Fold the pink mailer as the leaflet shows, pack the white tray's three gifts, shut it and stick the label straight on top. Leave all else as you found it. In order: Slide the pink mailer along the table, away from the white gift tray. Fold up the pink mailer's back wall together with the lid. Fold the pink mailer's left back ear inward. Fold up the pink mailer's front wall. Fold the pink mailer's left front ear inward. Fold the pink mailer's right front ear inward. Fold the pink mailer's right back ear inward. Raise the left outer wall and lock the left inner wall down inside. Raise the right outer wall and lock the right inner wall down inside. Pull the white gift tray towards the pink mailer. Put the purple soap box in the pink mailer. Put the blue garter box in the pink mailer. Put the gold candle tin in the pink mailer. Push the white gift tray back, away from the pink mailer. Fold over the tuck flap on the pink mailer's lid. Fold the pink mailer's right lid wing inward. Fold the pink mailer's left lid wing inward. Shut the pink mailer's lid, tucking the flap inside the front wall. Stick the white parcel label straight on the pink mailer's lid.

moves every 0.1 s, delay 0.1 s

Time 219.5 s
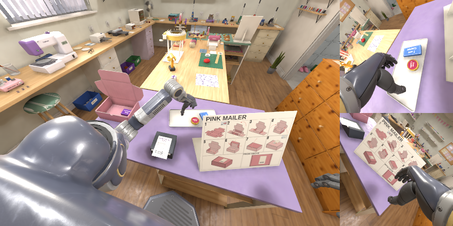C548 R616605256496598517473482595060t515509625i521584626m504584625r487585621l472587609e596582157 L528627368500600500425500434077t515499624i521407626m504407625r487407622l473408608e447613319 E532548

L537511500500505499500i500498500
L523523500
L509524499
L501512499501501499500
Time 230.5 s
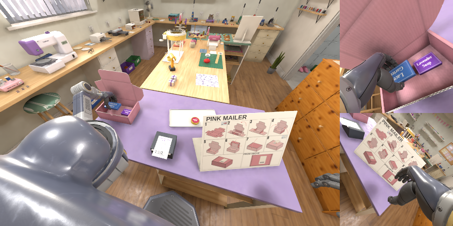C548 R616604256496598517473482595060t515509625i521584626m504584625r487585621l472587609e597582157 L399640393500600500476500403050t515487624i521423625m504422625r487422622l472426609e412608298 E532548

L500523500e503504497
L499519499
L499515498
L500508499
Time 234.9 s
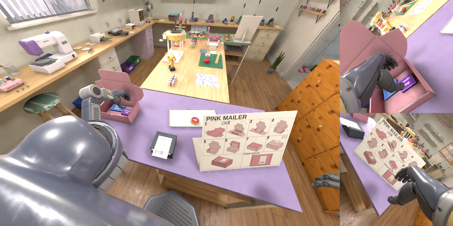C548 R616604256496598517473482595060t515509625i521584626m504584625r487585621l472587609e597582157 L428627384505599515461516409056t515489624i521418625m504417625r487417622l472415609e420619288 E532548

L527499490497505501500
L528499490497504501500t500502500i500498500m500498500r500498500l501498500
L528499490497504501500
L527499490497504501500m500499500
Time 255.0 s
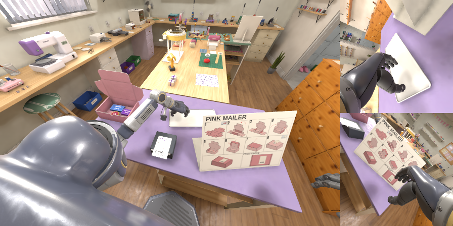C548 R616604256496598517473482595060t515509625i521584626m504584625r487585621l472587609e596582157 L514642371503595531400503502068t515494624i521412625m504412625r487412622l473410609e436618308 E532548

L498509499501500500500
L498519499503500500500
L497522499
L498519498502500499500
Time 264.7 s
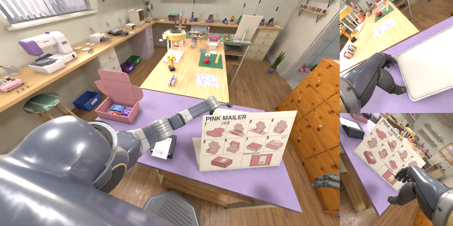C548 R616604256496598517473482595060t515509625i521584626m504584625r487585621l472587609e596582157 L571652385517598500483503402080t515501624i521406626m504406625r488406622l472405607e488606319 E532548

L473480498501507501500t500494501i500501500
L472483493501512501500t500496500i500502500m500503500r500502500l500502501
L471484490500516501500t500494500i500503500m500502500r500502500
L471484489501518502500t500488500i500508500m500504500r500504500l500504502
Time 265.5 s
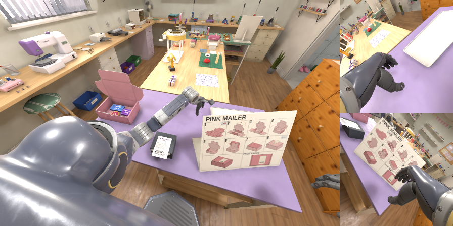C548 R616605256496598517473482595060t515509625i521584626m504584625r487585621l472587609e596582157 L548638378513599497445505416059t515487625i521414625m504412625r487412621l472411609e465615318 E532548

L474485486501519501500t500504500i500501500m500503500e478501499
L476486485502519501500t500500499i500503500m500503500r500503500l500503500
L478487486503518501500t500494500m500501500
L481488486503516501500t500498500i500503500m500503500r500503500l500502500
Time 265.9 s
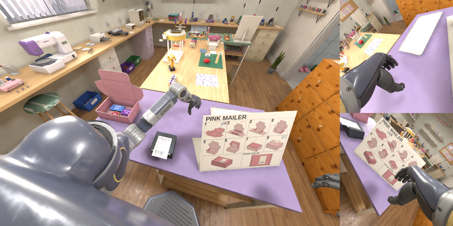C548 R616604256496598517473482595060t515509625i521584626m504584625r487585621l472587609e596582157 L537631372510599497424506435058t515489624i521416625m504416625r487416621l472414609e456616317 E532548

L483488486502516501500t500494500i500503500
L483489485503516502500t501488499i500507500m500505500r500503500l500503500
L483489484503516501500t500499500i500501500m500501500
L484489483503517501500t500494500i500505500m500503500r500503500l500503500
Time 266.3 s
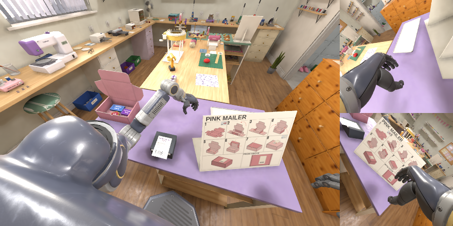C548 R616604256496598517473482595060t515509625i521584626m504584625r487585621l472587609e596582157 L529626366508600500410507456044t516480624i521422625m504420625r487419621l472417609e450617315 E532548

L484489484503517501500t499505500i500499500r500502500l500501500
L484489484504517501500t500503500i500501500m500503500r500502500l500502500
L484489483504517501500
L484489483503517501500t500499500i500502500m500502500r500503500l500503500
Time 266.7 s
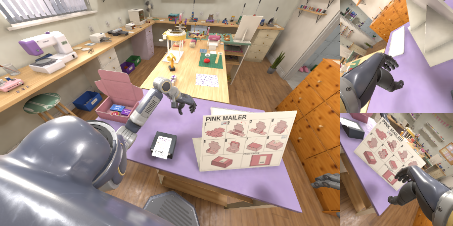C548 R616604256496598517473482595060t515509625i521584626m504584625r487585621l472587609e596582157 L522621359507600504402508481046t515483624i521422626m504422625r487421621l472420609e446617314 E532548

L484488483503517501500t500495500i500503500m500501500e489495503
L484489484503517500500t500497500m500503500r500503500l500503500
L484489484503517500500t500493499i500505499
L485490484503516501500t500501500i500501500
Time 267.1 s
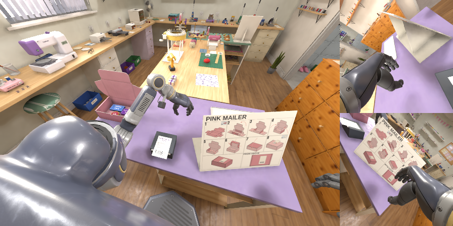C548 R616604256496598517473482595060t515509625i521584626m504584625r487585621l472587609e596582157 L516616352508599507401508508040t515480624i521425625m504425625r487424621l472423609e442615314 E532548

L491493490502510501500
L496497497
hold
L499500500500500500500
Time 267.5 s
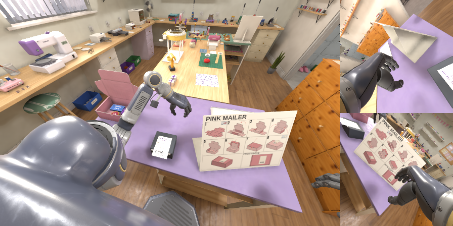C548 R616604256496598517473482595060t515509625i521584626m504584625r487585621l472587609e596582157 L512614349508599509402506520040t515481624i521426625m504426625r488425621l472423609e440614315 E532548

hold
E498500
E481500
E451502
E419503
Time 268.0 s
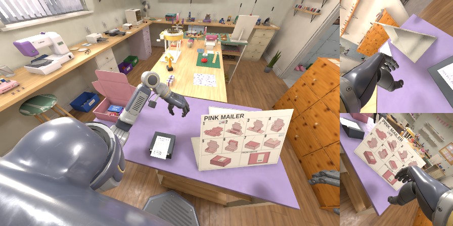C548 R615604261495598517470482594060t515509625i521584626m504584625r487585621l472587609e599582161 L507614350508599510402506516040t515481624i521426625m504426625r488425621l472423609e436614313 E530548

E396504
E392504
E408504
E440502
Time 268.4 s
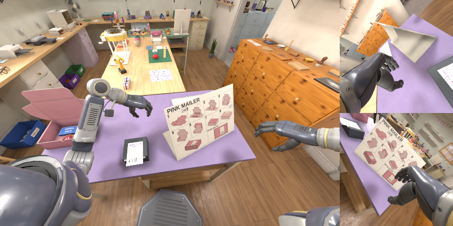C549 R591604306489598514434482573060t515509625i521584626m504584625r487585621l472587609e618582209 L457614343503599512404506474040t515481624i521426625m504426625r488425621l472423609e407614280 E505549

hold
hold
hold
hold
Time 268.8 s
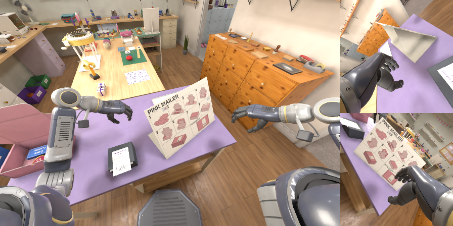C549 R579604320487598512423482562060t515509625i521584626m504584625r487585621l472587609e620582228 L440614335502599512409506460040t515481624i521426625m504426625r488425621l472423609e401614265 E497549

hold
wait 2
B499505500
B496514501
B492524502
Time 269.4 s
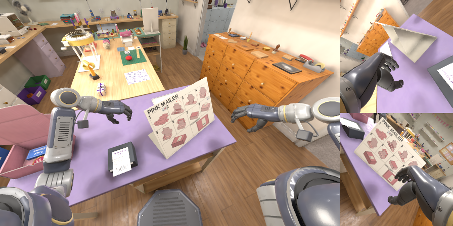C549 R578604320486598512423482562060t515509625i521584626m504584625r487585621l472587609e619582228 L439613335501599512409506460040t515481624i521426625m504426625r488425621l472423609e400614265 E497549

B489534502
L496500497 B487542503
B485550503
B484555503
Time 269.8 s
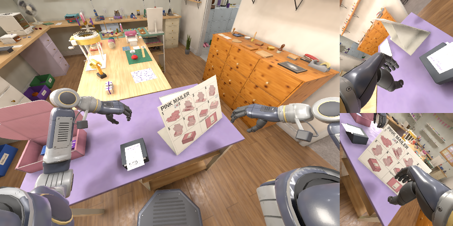C549 R578604319487598512423482562060t515509625i521584626m504584625r487585621l472587609e619581228 L439614335501599512409506460040t515481624i521426625m504426625r488425621l472423609e400614265 E497549

B482560504
B481562504
B481563504
B481562504
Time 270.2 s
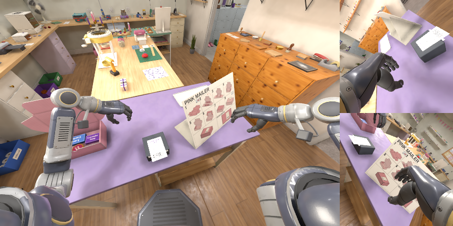C549 R578604320487598512423482562060t515509625i521584626m504584625r487585621l472587609e623582229 L440614335502599512409506460040t515481624i521426625m504426625r488425621l472423609e404614266 E497549

B481559504
B483555504
B485549504
B487542503
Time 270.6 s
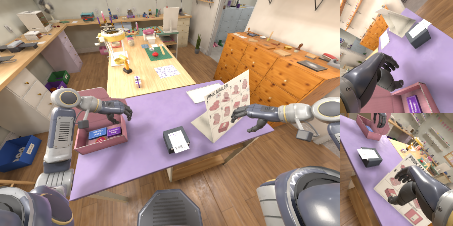C549 R579604320487598512423482562060t515509625i521584626m504584625r487585621l472587609e623582229 L440614335502599512409507460040t515481624i521426625m504426625r488425621l472423609e404614267 E497549

B490534502
B493525501
B496514501
B498507502
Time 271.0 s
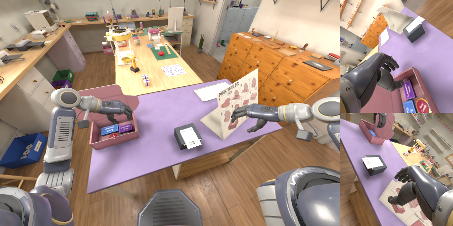C549 R579603320487598512423482562060t515509625i521584626m504584625r487585621l472587609e622582229 L440614335502599512409507460040t515481624i521426625m504426625r488425621l472423609e403614266 E497549

B500511510
B500524523
B499539536
B498551545
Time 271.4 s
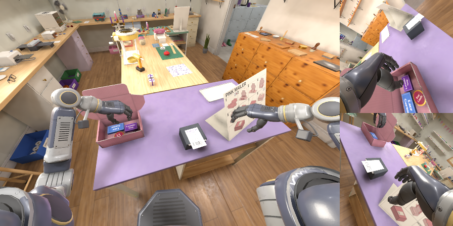C549 R577605320485598512423481562060t515509625i521584626m504584625r487585621l472587609e619582226 L439613335500599512409505460040t515481624i521426626m504426625r488425621l472423609e400614266 E496549

B498557551
B498557552
B498551547
B498541539
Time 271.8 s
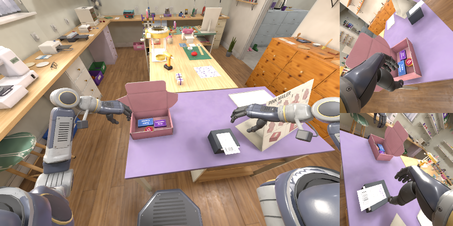C549 R579603319487598512423483561060t515509625i521584626m504584625r487585621l472587609e625581225 L440614335502599512409507459040t515481624i521426626m504426625r487425621l472423609e406614266 E497549

B499529528
B499514514
hold
hold
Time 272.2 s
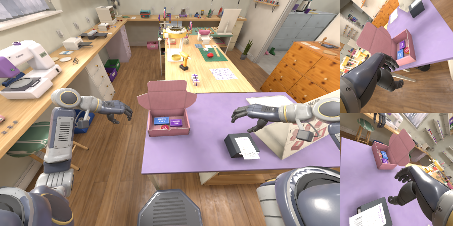C549 R580603320487598512423483562060t515509625i521584626m504584625r487585621l472587609e622582228 L441614335502599512409507460040t515481624i521426626m504426625r487425621l472423609e403614265 E497549

hold
hold
hold
hold
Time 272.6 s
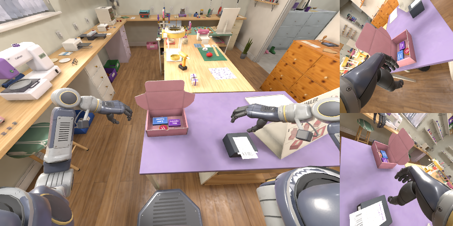C549 R578604320486598512423482562060t515509625i521584626m504584625r487585621l472587609e619582228 L440614335501599512409506460040t515481624i521426626m504426625r487425621l472423609e400614265 E497549

hold
hold
R482495507500504500500 L507501502499502500500
R463490514500507500500 L512503506498504500500
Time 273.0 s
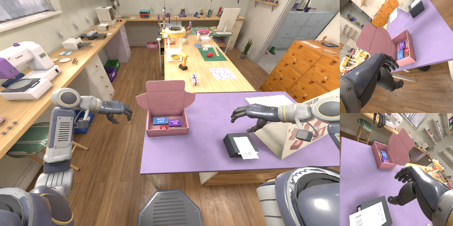C549 R578604320487598512424482562060t515509625i521584626m504584625r487585621l472587609e620582228 L440614335502599512409506460040t515481624i521426626m504426625r487425621l472423609e400614265 E497549

R456488517499508499500e509482529 L513505508498505501500
R456488517499509499500e509475533 L513505507498505501500
R457488516500509500500e507472535 L514504506498504500500
R457488516500509501500 L515503506498504500500
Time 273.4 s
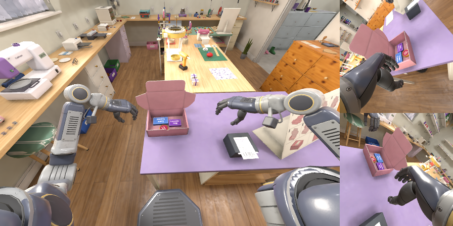C549 R559599328489599512432484572060t515509625i521584626m504584625r487585621l472587609e624574239 L446616338501600508406504466040t515481624i521426626m504426625r487425621l472423609e402612270 E497549

R457488516500509500500 L514503506498504500500
R457489516500509500500 L514504507498505501500
R457489516500509500500 L514505507499505501500
R457488517500509500500e482473554 L514504507499504500500
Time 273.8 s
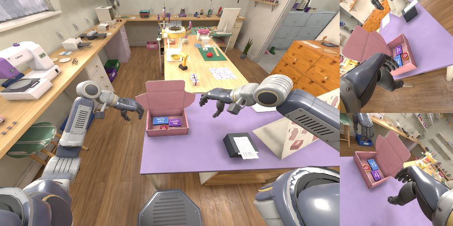C549 R540594336491599512442485580060t515509625i521584626m504584625r487585621l472587609e623561260 L453618342501600505404502473040t515481624i521426626m504426625r487425621l472423609e403609276 E497549

R457488517500509500500e475473554 L514503507498504500500
R458488516500509500500e470476551 L514504506498505500500
R459488517500509501500e467480546 L513505506498505501500
R462487519500508501500e465483541 L513506507497504502500i500501500r500501500l500501500
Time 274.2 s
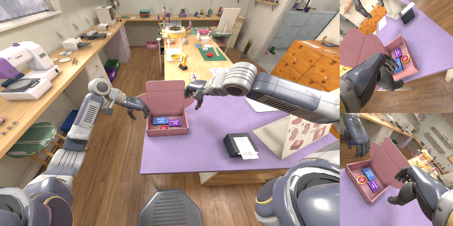C549 R522589344494599513453486587060t515509625i521584626m504584625r487585621l472587609e613550283 L459620345500600502402501480040t515481624i521426626m504426625r487425621l472423609e406607281 E497549

R469484523501506501500e467488533 L513508508495505504500t500495500i500503500m500501500
R476482528503504501500e474491524 L512512509493505506500t500498500i500502500m500502500r500502500l500502500
R484481533504502502500e479494517 L511516510491505509500t500494499i500504499
R490483534504501502500 L509520510490505510500t499500500i500499500
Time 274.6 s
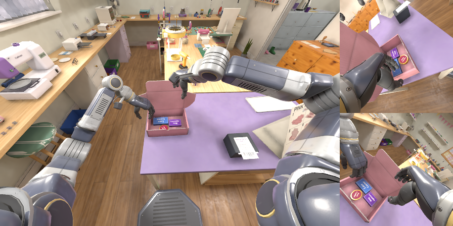C549 R509582356493599516460483590060t515509625i521584626m504584625r487585621l472587609e600543298 L465625349493599493401492487035t515478624i521428625m504427625r488426621l472425609e410603288 E497549

R494493528503500501500 L506523507493504507500t500501500i500499500
R497504520 L502525505i500499500r500501500
R498511514 L500527503t500501500
R498514511 L499527503500500500500t500498500i500503500m500503500r500503500l501503500
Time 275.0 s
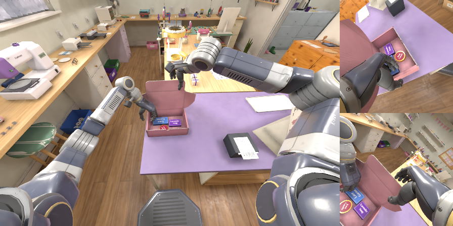C549 R507581367492598518461480590060t515509625i521584626m504584625r487585621l472587609e594544302 L466636352484597484402482493035t515478624i521428625m504428625r488428621l472425609e416599294 E497549

R500517506 L500524503t500493499i500503500m500502500
R500518501501500501500e501508501 L500519504t500498500i500502500m500502500
R501511499 L500510502t501491498i500504499m500502499
R500503498 Lt500502500i500499500m499500500
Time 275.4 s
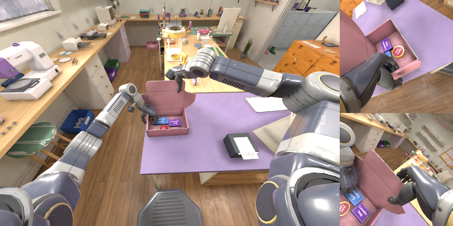C549 R506588370492598519461479590060t515509625i521584626m504584625r487585621l472587609e593549304 L466646354484597484402482493029t515474624i521431625m504430625r488430621l473428609e418602294 E497549

Lt500494499i500503500m500502500
Lt499501502m500503501r500504500l500504500
Lm500504500l500505500
Lt500499501i500503500m500505500r500505500l500505500
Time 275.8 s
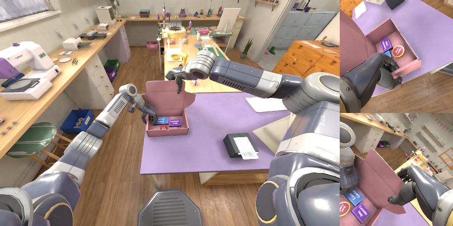C549 R506589370491598519461479590060t515509625i521584626m504584625r487585621l472587609e593549304 L466646354484597484402482493023t515471624i521434625m504433625r488432621l473430609e419602294 E497549

Lt500495500i500503501m500505500r500505500l500505500
Li500503500m500505500r500505500l500505500
Lt500495500i500505500m500505500r500505500l500505500
Lt500495500i500506500m500505500r500505500l500505500
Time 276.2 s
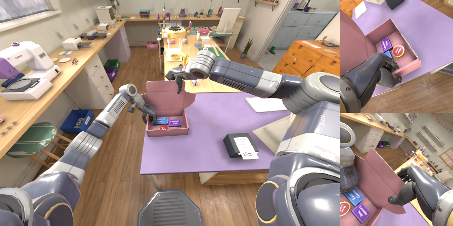C549 R506589370491598519461479590060t515509625i521584626m504584625r487585621l472587609e593549304 L466646354484597484402482493014t515467624i521438625m504439625r488438621l473437609e418602294 E497549

Lt500495500m500505500r500505500l500505500
Lt500500499i500505500m500505500r500505500l500505500
Li500506500m500500499r500501500l500505500
Lt500500499i500506499m500499499r500499500l500505500
